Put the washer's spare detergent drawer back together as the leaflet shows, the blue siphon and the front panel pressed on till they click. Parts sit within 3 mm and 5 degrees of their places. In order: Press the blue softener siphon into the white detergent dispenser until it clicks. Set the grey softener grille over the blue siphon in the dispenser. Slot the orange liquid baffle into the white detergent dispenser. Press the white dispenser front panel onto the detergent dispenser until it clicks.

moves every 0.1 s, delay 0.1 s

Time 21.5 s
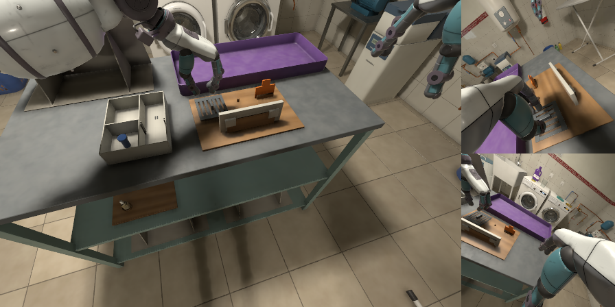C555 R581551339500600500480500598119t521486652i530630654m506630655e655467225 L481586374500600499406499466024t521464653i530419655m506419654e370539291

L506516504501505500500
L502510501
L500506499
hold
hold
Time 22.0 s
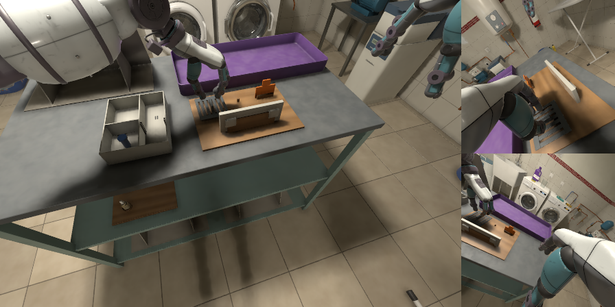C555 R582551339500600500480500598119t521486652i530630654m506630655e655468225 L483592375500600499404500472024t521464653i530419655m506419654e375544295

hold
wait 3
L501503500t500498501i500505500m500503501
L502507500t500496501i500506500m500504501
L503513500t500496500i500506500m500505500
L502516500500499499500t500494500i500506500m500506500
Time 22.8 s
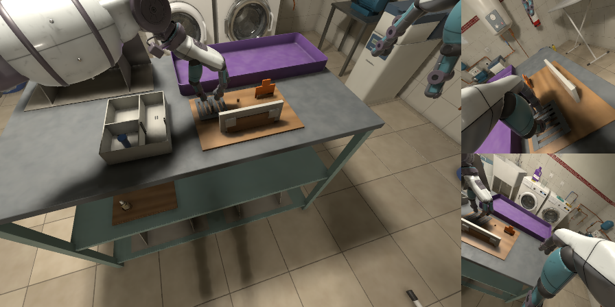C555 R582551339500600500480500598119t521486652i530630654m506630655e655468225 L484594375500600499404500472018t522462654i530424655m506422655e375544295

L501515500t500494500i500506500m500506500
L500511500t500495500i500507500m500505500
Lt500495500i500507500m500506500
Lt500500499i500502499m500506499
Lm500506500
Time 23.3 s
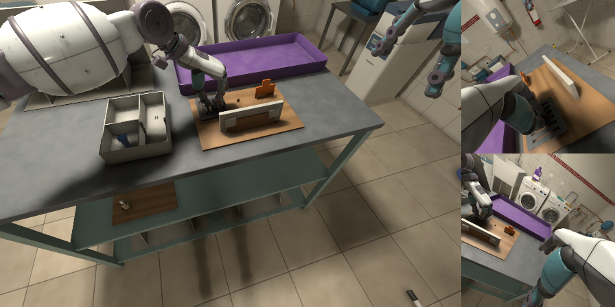C555 R582551339500600500480500598119t521486652i530630654m506630655e655468225 L484599375501600499404501471005t522456654i530431656m506430655e375548294

Lt500493498i500506498m500501499
Lt501486496i500510497m500501498
Lt501480494i499513496m500502497
Lt502480494i499513496m500505498
Lm500506498
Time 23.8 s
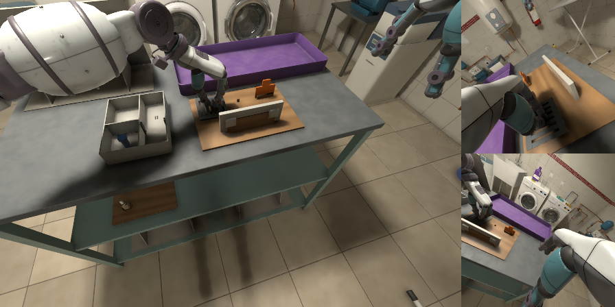C555 R582551339500600500480500598119t521486652i530630654m506630655e655468225 L484599375501600499404501471003t521456653i530433655m506431654e375548294

hold
Lt503482494
hold
L500500500
L500495500e500493501
L500489500
L500484500
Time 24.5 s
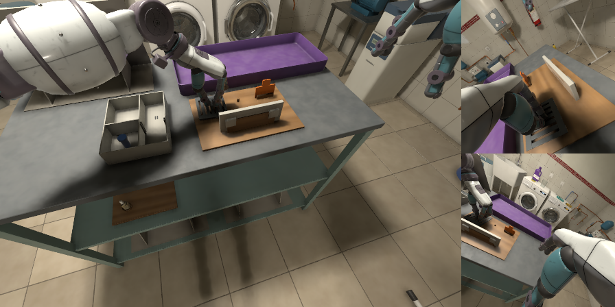C555 R582551339500600500480500598119t521486652i530630654m506630655e655468225 L484598375501600499404501471003t521456653i530433656m506431655e375547294

L500485499
L500490500
hold
hold
L497495498
L492490494
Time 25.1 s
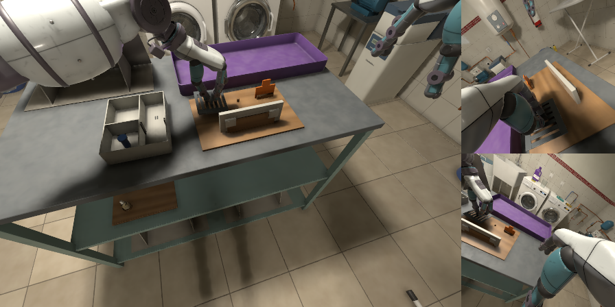C555 R581551339500600500480500598119t521486652i530630654m506630655e655468225 L484594375501600499404501471003t521456653i530433656m506431655e375545295

L482483488499500500500
L472480482e477488481
L462478476498500500500
L457481472498500499500
L455484470497500499500
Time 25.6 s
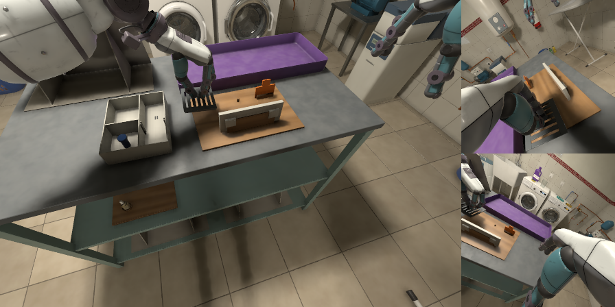C555 R581551339500600500480500598119t521486652i530630654m506630655e655468225 L473586368501600498404500471003t521456653i530433656m506431655e366540287

L454487470e468494462
L453488469497499500500e469493460
L453490469e471494459
L453493468497500500500e473497458
L453494469497500499500e476497458
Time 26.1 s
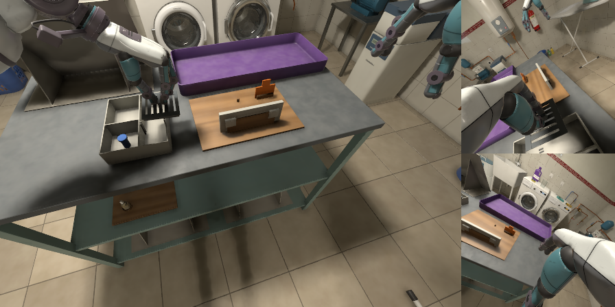C555 R581551339499600500480500598119t521486652i530630654m506630655e655468225 L450579353502600496405500470003t521456653i530433656m506431655e349538267

L454499470497500499500e478499457
L458505472497500500500
L467512479
L478517486498500500500
L489516493
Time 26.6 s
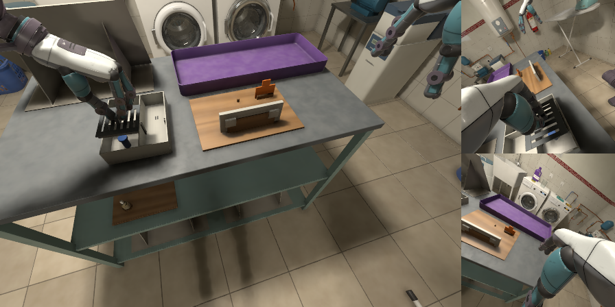C555 R582551339500600500480500598119t521486652i530630654m506630655e655468225 L429580339503600493405500470003t521456653i530433656m506431655e339539246

L496512497
L500506500
hold
hold
hold
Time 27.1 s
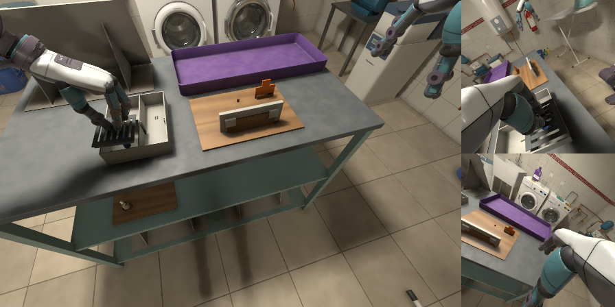C555 R581551339500600500480500598119t521486652i530630654m506630655e655468225 L426585337503600492405500470003t521456653i530433656m506431655e338541243

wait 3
L499506501
L498511501
L498512501
L499508501
L501504502
L502502504
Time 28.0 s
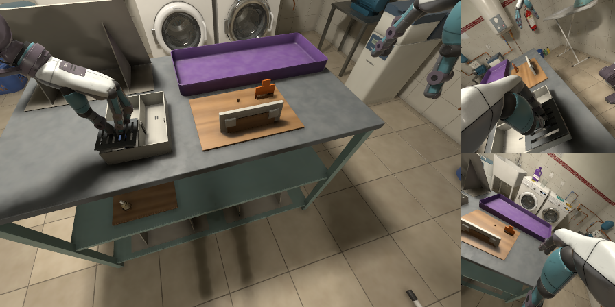C555 R582551339500600500480500598119t521486652i530630654m506630655e655468225 L426589337503600492405500470003t521456653i530433656m506431655e338542243

L502504503
L500507501e501499502
L499506500
hold
L500501500t504482494i499513495
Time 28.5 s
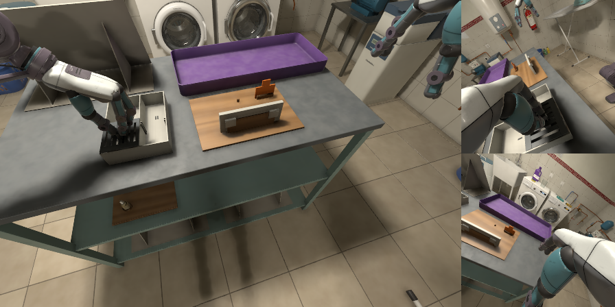C555 R582551339500600500480500598119t521486652i530630654m506630655e655468225 L426591338503600492405500470003t521456653i530433656m506432655e338542244

hold
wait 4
L500501500t502491498i500506498m500503499
L500502500t499500500i500501500m500501500
Lt500501500i500499500m500499500
hold
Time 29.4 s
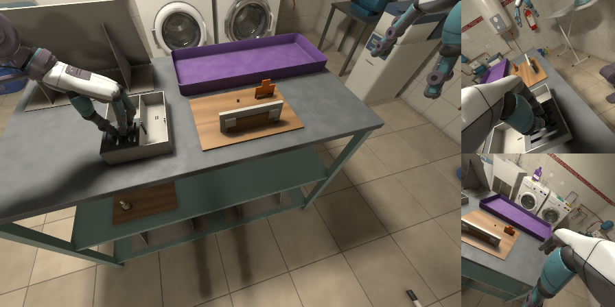C555 R581551339500600500480500598119t521486652i530630654m506630655e655468225 L426591338503600492405500470005t521457654i529433656m506431655e338542244

Lt501500500i500499500m500498500
Lt500501500i500499500
Lt500504499i500495499m500495499
Lt500505499i500487500m500495500
Lt500503499i500492499
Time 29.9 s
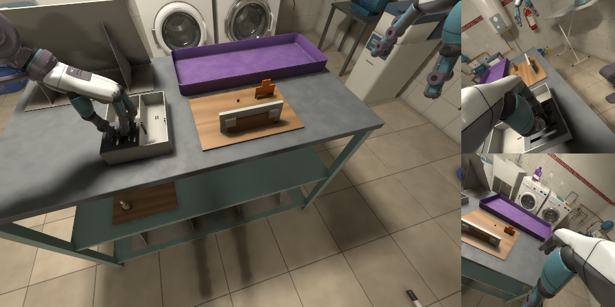C555 R581551339500600500480500598119t521486652i530630654m506630655e655468225 L426592338503600492405500470011t521460653i529430655m506427654e338543244

Lt501500500i500497499
L500497500t501501500i501500499m500497500
L500492500t500504500i501496500m500494500
L504486502500497500500i500494500m500494500
L509482505500494500500
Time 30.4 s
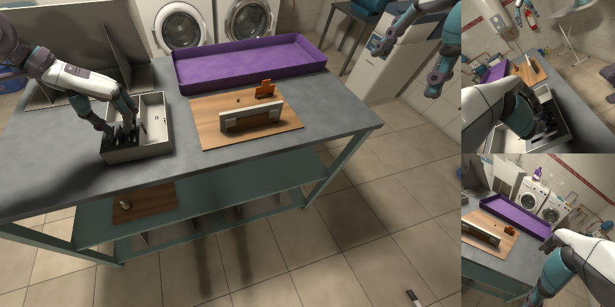C555 R581551339500600500480500598119t521486652i530630654m506630655e655468225 L426589338503600492405500469023t521464653i530421654m506421655e338542244

L519483510500489501500i500498500m500498500
L530488516500485501500e506492517
L539492521501482501500e510491525
L544494524501480501500e513492530
L547495526502480501500e517493535
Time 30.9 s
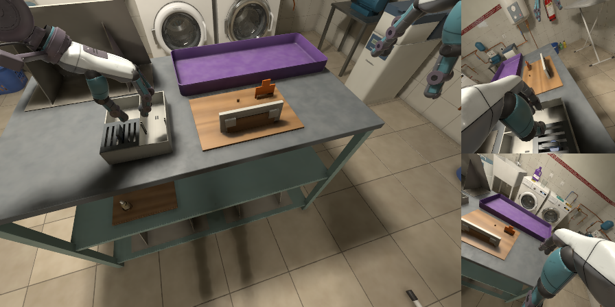C555 R581551339500600500480500598119t521486652i530630654m506630655e655467225 L440583345503600492415498448028t521466653i530418654m505418655e341538251

L549496527502480501500e521492539
L550497526502480501500e524492541
L551496527502479501500e528492543
L551497527502479501500e533492545
L551496528502480501500e537492546
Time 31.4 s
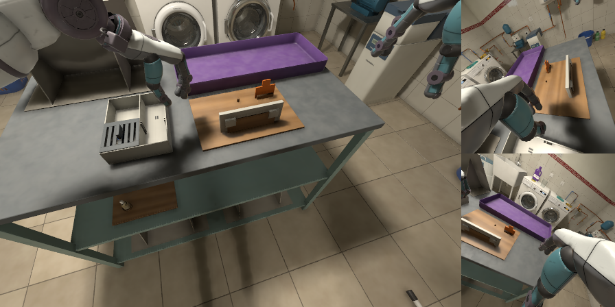C555 R582551339500600500480500598119t521486652i530630654m506630655e655468225 L464581359503600494439497421028t521466653i530418654m505418655e352535271

L551498528502480501500e542493547
L551498528502480501500e544493545
L551498528502480501500e550492545
L551497528502480502500e554492543
L551499527502479502500e558493541
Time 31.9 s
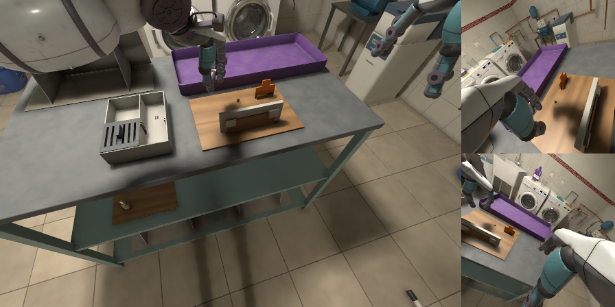C555 R582551339500600500480500598119t521486652i530630654m506630655e655467225 L490579373504600496470497405028t521466653i530418654m505418655e373530294

L551499527502479502500e561493538
L550500526502480502500e562495534
L549499526502480502500e565493530
L546501525502480502500e564494525
L542503523502480502500e564495521
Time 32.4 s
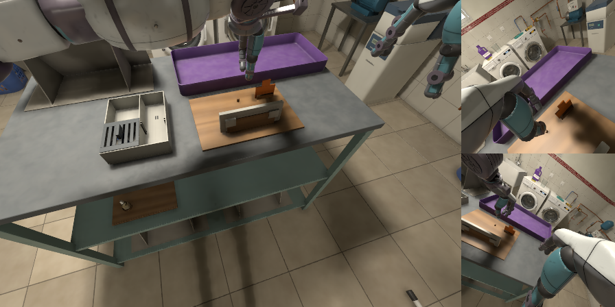C555 R581551339500600500480500598119t521486652i530630654m506630655e655468225 L515579386502600498505498400028t521466653i530418654m505418655e404527313

L535507518502482502500
L525510513502486501500
L514514508501492501500
L505514504
L501509501501499500500
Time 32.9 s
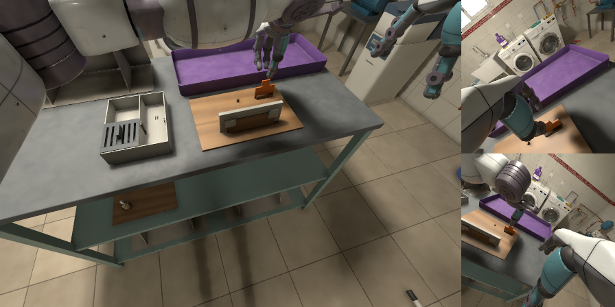C555 R581551339500600500480500598119t521486652i530630654m506630655e655468225 L528584394500600499528499404028t521466653i530418654m505418655e428528320

hold
hold
L500500500
hold
hold
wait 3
